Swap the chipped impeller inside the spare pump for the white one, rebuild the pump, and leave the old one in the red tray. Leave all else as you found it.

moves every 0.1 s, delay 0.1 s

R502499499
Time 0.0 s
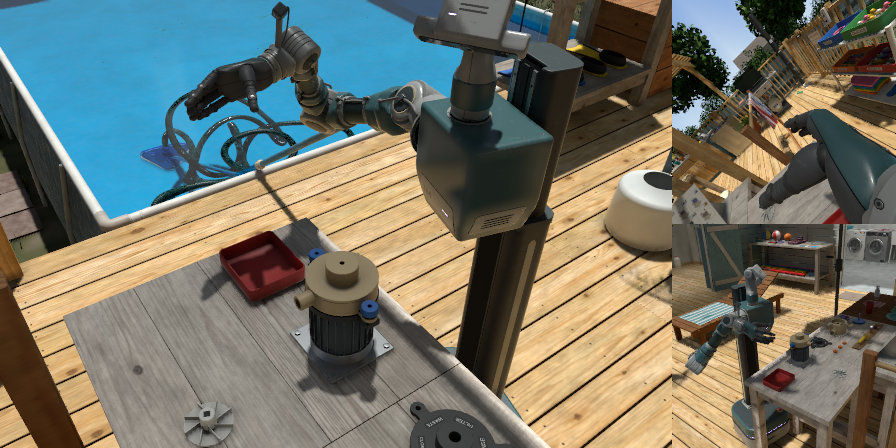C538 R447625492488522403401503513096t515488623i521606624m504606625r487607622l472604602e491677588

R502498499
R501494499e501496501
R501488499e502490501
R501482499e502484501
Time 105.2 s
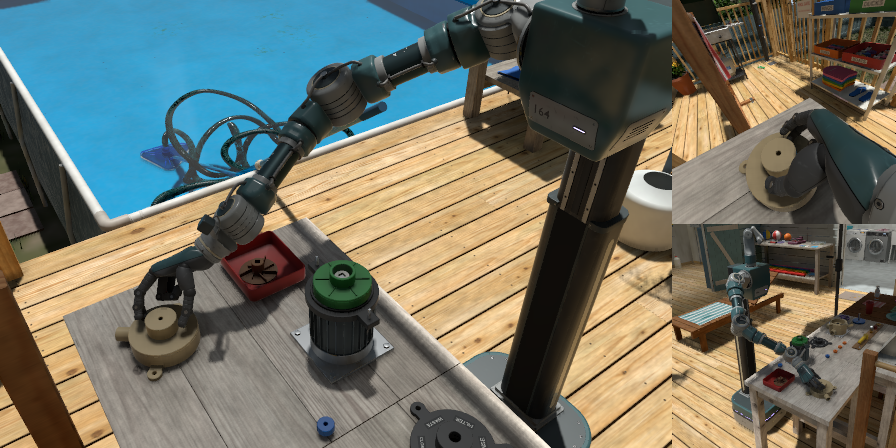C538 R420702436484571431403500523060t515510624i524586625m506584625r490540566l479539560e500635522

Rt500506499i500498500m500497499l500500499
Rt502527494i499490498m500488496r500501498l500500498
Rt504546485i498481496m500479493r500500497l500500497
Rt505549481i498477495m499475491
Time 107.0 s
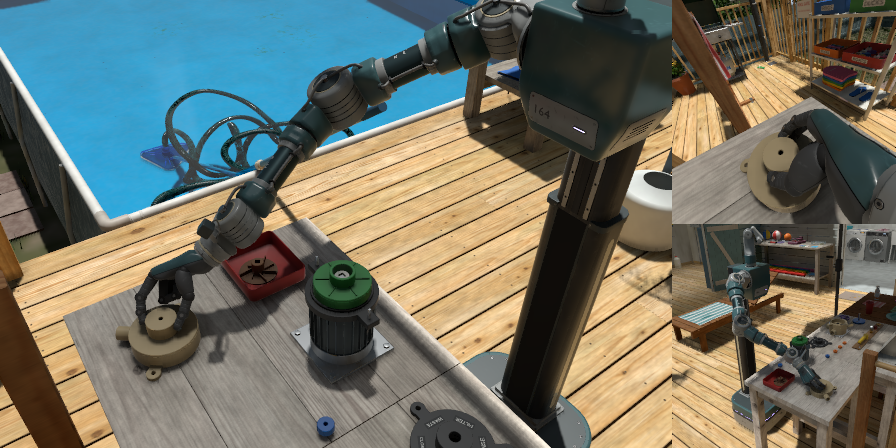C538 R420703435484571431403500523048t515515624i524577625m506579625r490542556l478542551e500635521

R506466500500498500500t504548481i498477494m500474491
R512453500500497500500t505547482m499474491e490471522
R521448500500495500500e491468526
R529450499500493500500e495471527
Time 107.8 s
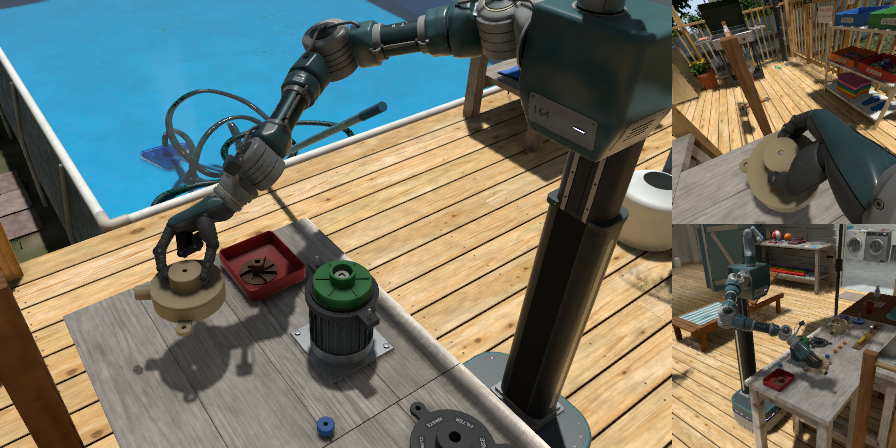C538 R437672435494571429400500508047t515515624i524577625m505579625r490543556l478542551e497618539

R551475498500486500500t504541487m500478493e505484521
R552477498500486500500t504540487
R553479497500486500500
R553481497500485500500i498482496
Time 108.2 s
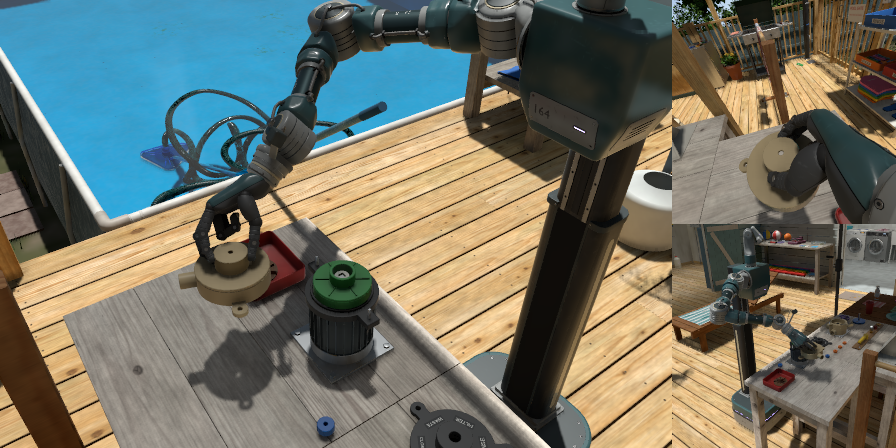C538 R458662434507571430401500490048t515515624i524577625m506579625r490543556l478542551e499611548

R553482497500485500500
R553482498500486500500
R549485498500487500500
R542490498500489500500e503493507
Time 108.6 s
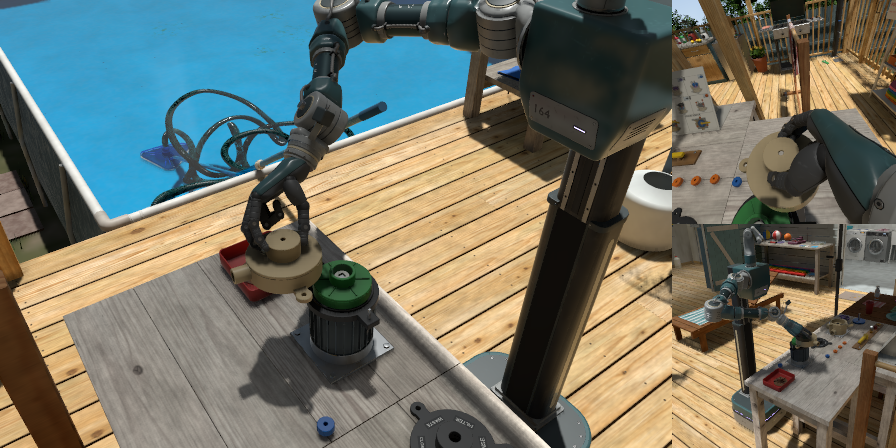C538 R479654433521571432404500470048t515515624i524577625m506579625r490543556l478542551e502608554

R529497498500492500500e501495503
R515504499500496500500
R506508500500498500500
hold
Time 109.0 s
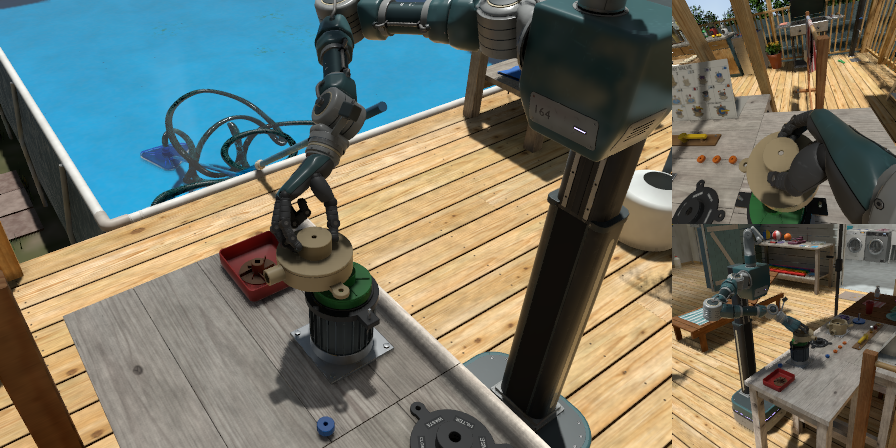C538 R489654433527571435408500462048t515515624i524577625m506579625r490543556l478542551e502607555

hold
hold
R509501500
R516504501501500500500
R522506501502499501500
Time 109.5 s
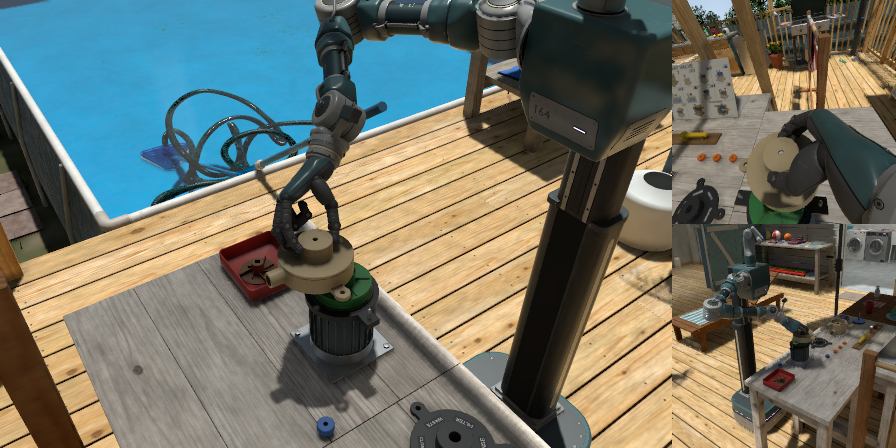C538 R490655433527571435408500461048t515515624i524577625m506579625r490543556l478542551e503607556

R523506501502499501500
R520509501
R514512501
R508513501
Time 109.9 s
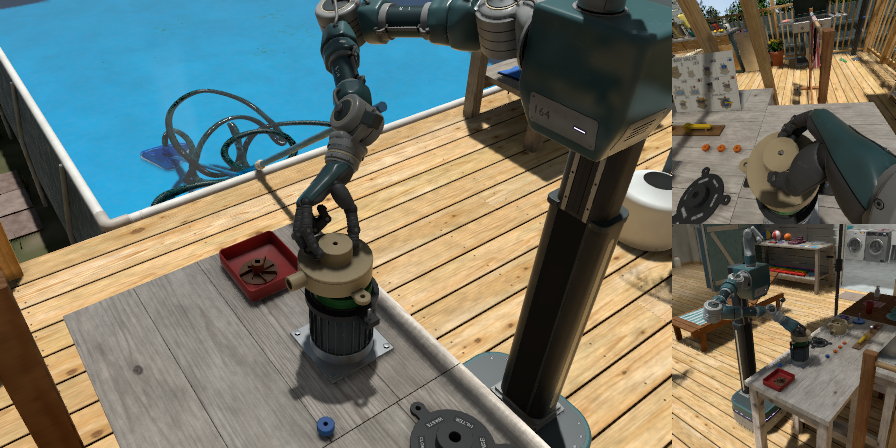C538 R498658434527572437408500460048t515515624i524577625m506579625r490543556l478542551e503610555

R504512500
R501509499501500500500
R500504499
R501501500
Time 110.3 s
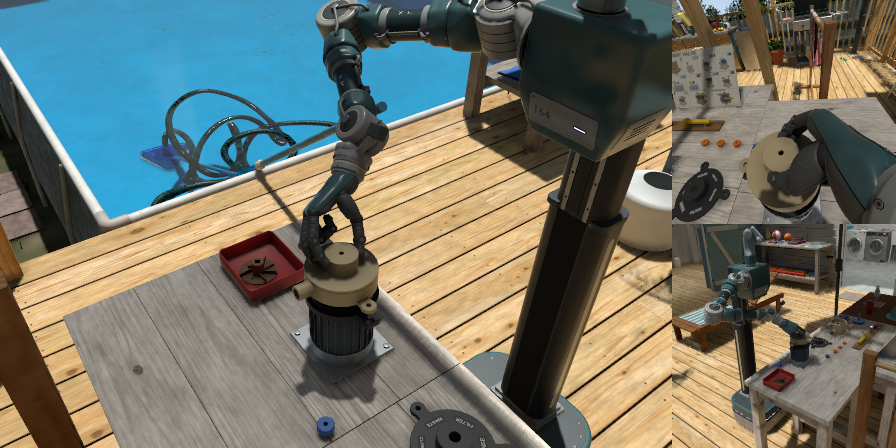C538 R500663434527573437408500460048t515515624i524577625m506579625r490543556l478542551e503613555

R501501502
R502501502
R503500501
R504500499
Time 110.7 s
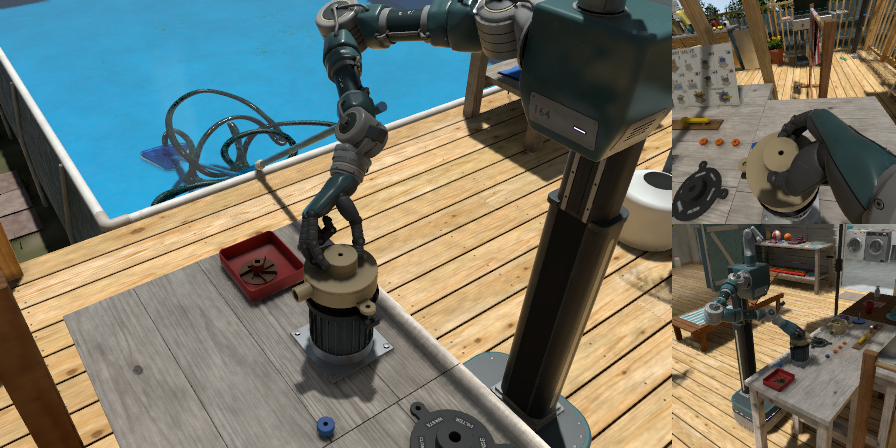C538 R500664434527573437408500460048t515515624i524577625m506579625r490543556l478542551e504613555

R504500498
R502500497
R501500498t504541486i498481496
R500501499
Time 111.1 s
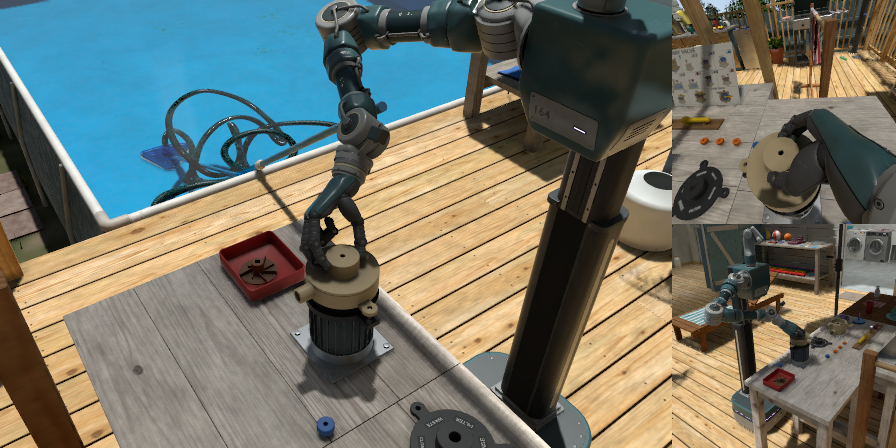C538 R501665434528573437408500460048t515515624i524577625m506579625r490543556l478542551e503613555

R500502501
R501503501
R501503500
hold
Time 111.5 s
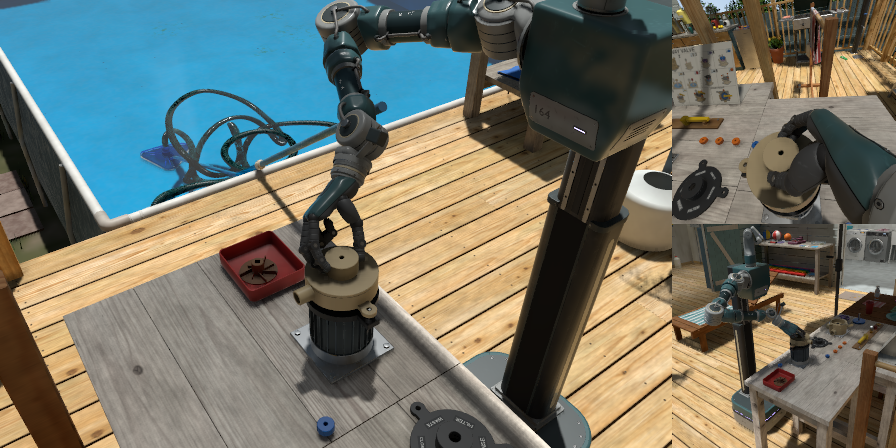C538 R500666434528573437408501460048t515515624i524577625m506579625r490543556l478542551e503614555

hold
hold
R501505500
R501510500
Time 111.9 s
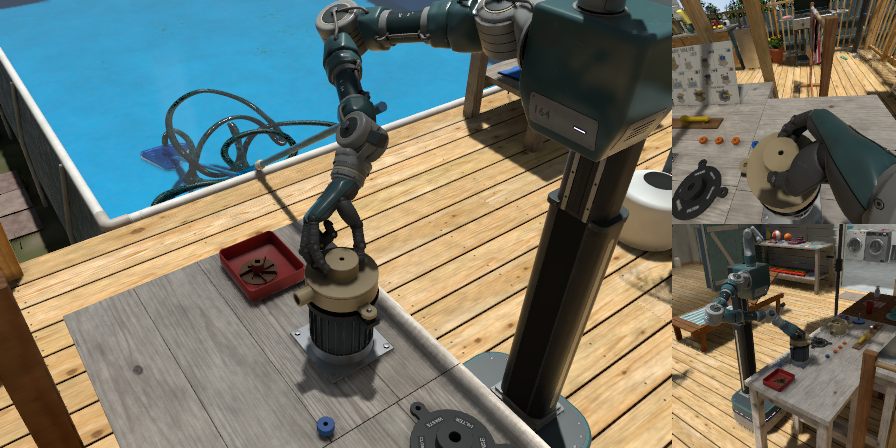C538 R500667434528573437408500460048t515515624i524577625m506579625r490543556l478542551e503614554

R502509500
hold
Rt504542486i498480496m500477493
hold
Rt503533491i498485497m500482495
Rt500512499i499495500m499494499
R501499499t499500500i500501500m499500500
Rt500499500i500501500m499501500
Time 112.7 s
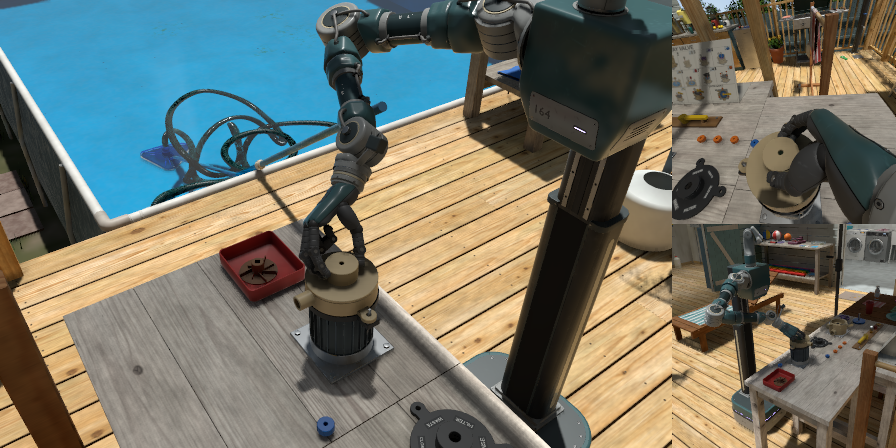C538 R500669434528573437408500460049t516514625i524578625m506579625r490543556l478542551e504615554

Rt500499500i500502500m500502500
Rt500499500i500502500m500502500
R502498500t500495499i500505500m500505500r500499501l500499501e499495500
R501489502t500490499i500509500m500509500r500500503l500500503
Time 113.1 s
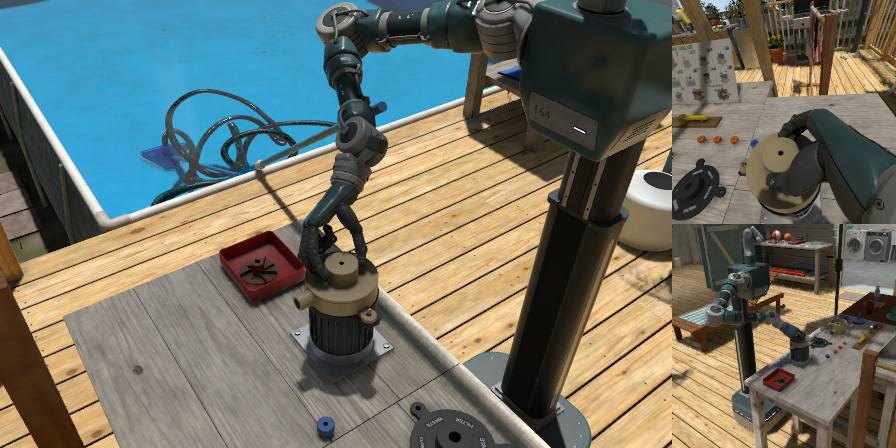C538 R500669434528573437408500460056t515510624i524581625m506582625r490543556l478542551e503615554

R500478504t500494500i499507500m500506500r500499504l500499504
R500475505t500499501i499502500m500502500l501497504
R500479504m500499500r500497504l501498505
R501488502t500502500i500499500r500498504
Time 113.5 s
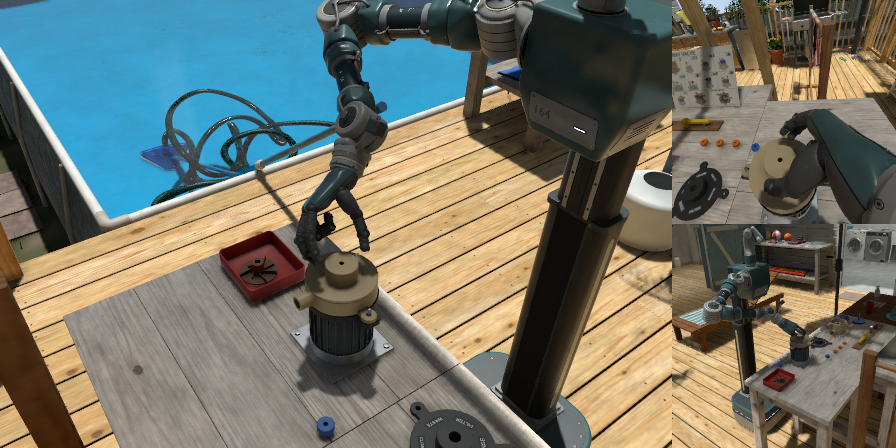C538 R500661435527573437408500460068t515505625i524587625m506588626r490542560l478539556e504611556

hold
Rr500500502l500500502
Rr500500502
hold
Rl501500500
hold
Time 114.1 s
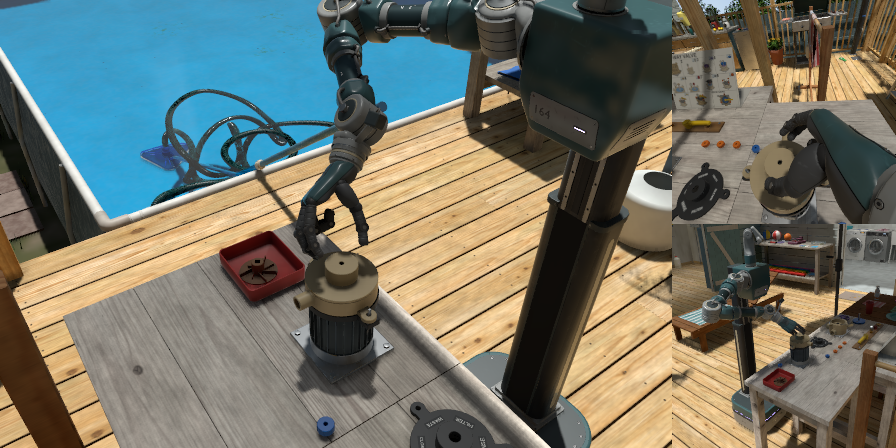C538 R500659436527573437408500460065t515506624i524587625m506587626r490540565l479539560e504609557

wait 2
Ri500501500m500499500
Rt500496501i498506501m499487496
Rt500489500i495513500m499466479
Rt500484499i493515498m500461461
Rt500486498i494511497m501473460
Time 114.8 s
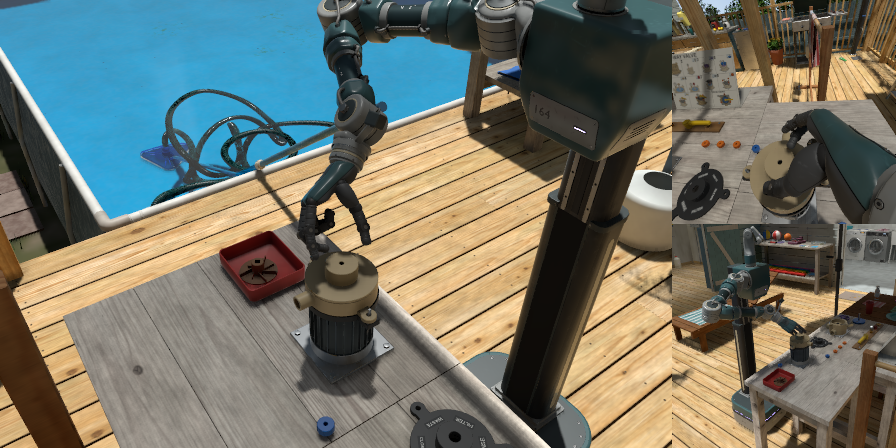C538 R500659436527573437408500460065t515499625i520597626m505561612r490540565l479539560e504609557

hold
hold
Rm500500494
hold
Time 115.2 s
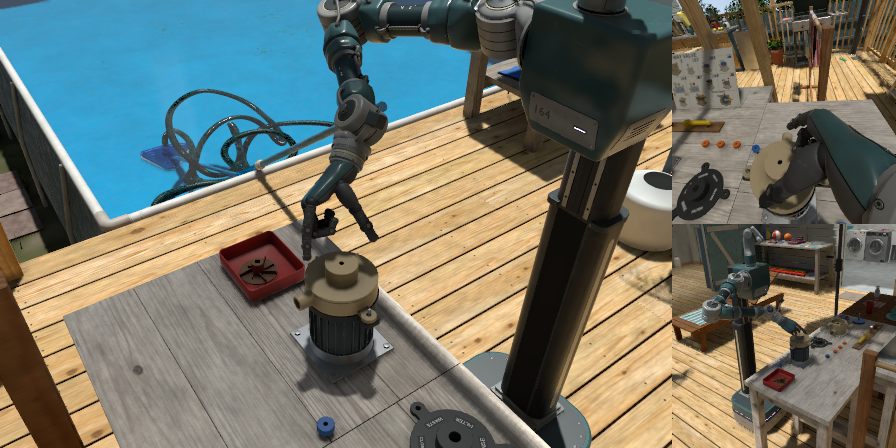C538 R500659436527573437408500460071t515488623i515605623m506543579r490540565l479539560e504609557

hold
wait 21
R502499499t500504501i500497501
R501494496501499501500
R501489490503499503500t500502501i500491502
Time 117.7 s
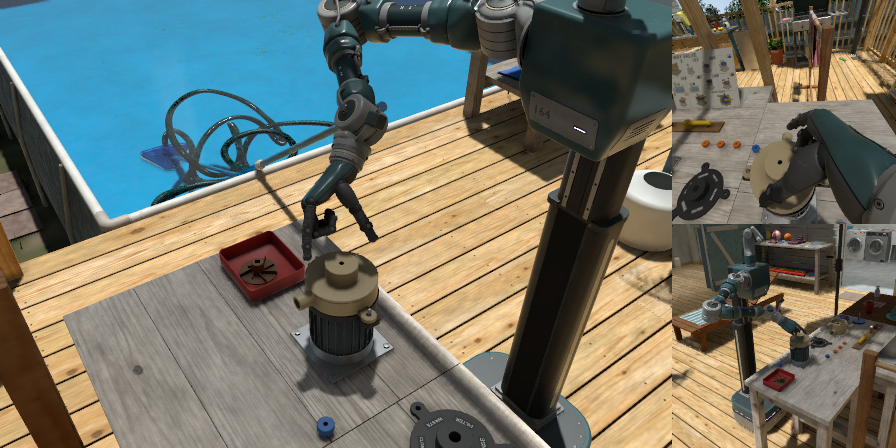C538 R500659436527573437408500460068t515490624i515604624m506543575r490540565l479539560e504609557

R499493478508498505500t500505500i500487501
R499502467513497507500t500510501i500485501
R497511459516496508500t500512500i500487500e476500441
R498516457516495509500i500488500e479497438
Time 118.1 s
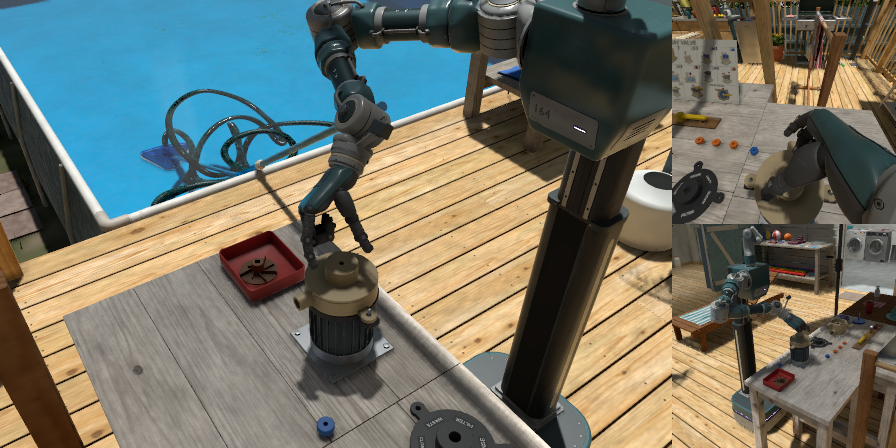C538 R498658426524582448410499457052t515499626i516588625m506543575r490540565l479539560e498609546

R498519457516495509500t500506499i500488500
R498521458517496510500t500509500i500495500
R498523457517496510500t500512500i500495500
R498525457516496510500t500511500
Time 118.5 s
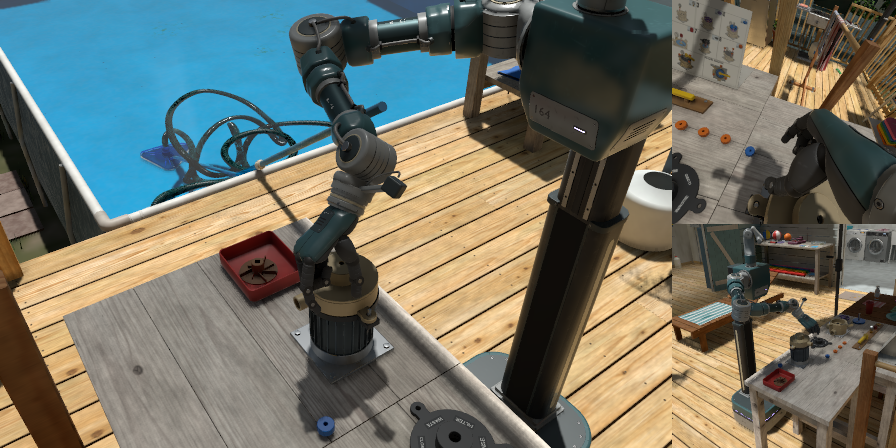C538 R496667409515594470413498451036t515509625i516576625m506543575r490540565l479539560e491609520

R498532459515496509500t500505500i499500500e507506435
R498538462514497508500t501510499i501486498m500500498r500500499l500500499e512509439
R498545468512497507500t500501500i500499500m500500499r500500501l500499500e515514449
R499548475509498506500t500503500i500497500r500500501l501500500e518522457
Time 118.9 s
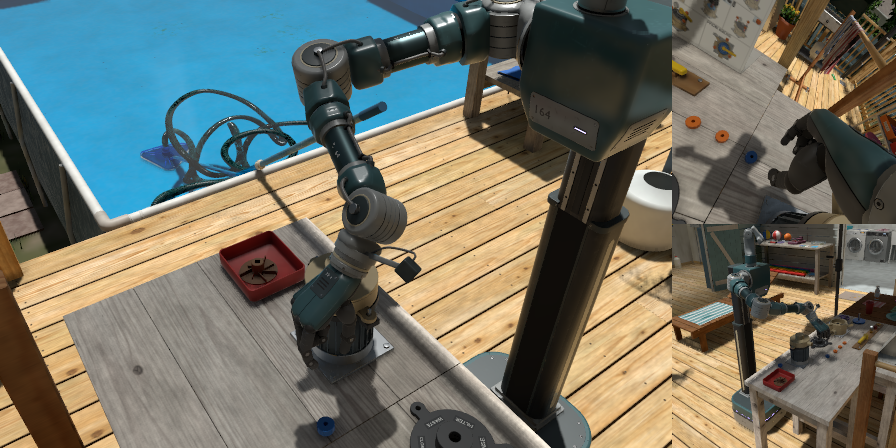C538 R495681394505600492416500446020t516520624i516568625m506543573r490540565l479539559e494611493

R500550484506498504500t499500500i499506500m500500501l500500501e517525470
R501547491503499502500i499503500e516526478
R500537496e512521487
R501525498500500501500
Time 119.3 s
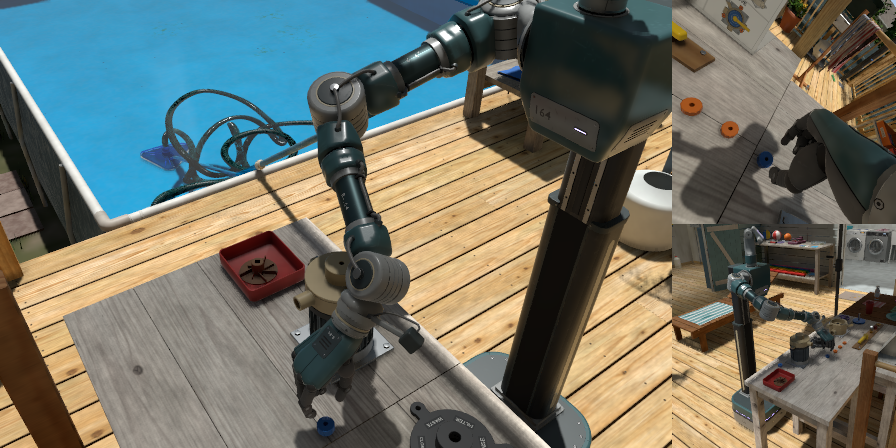C538 R494702388500600500418500443022t515521624i515573625m506543574r490540566l478539560e501622479

R501512500l501500499
hold
hold
hold
R501500500
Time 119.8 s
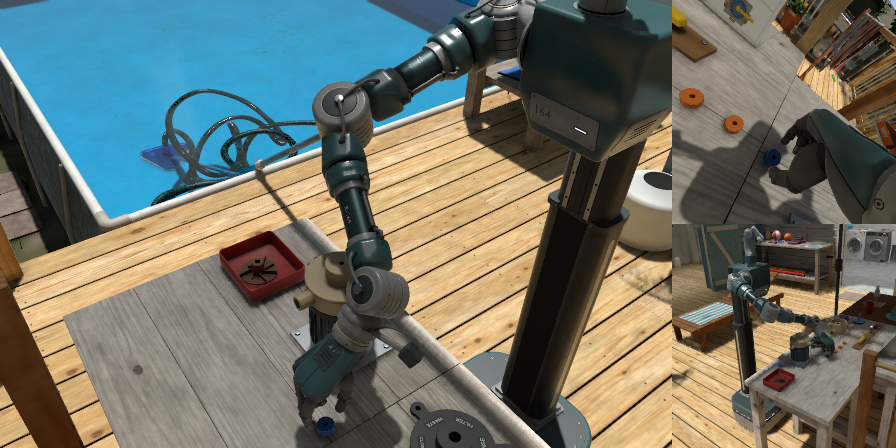C538 R494705388500600500418500443022t515521624i515573625m506543574r490540566l479539559e502623478

hold
R501503500
R502509500
R502514500t500505500i500495500
R502515500t500510500i500490500
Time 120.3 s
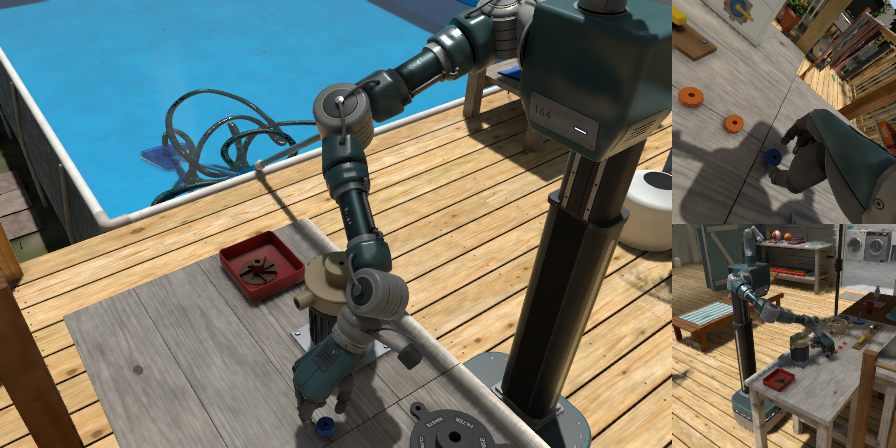C538 R494708388500600500418500443022t515521624i515573625m506543574r490540566l479539559e504626478

R502510500t501505499i501495499r500500499
Rt501500500i500499500r500501500
R502501500t500502499i500496499
Rt500511498i501488498m500500498r500501498l500501498
